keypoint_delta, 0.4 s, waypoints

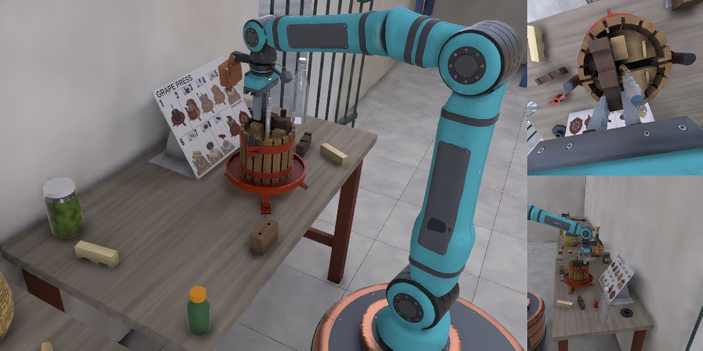R 14 617 1257, 0 100 0, -49 0 -87, 23. Camera 837, 2 55 84, 100 -4 0

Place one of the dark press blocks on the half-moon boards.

R500506500489500479512500520
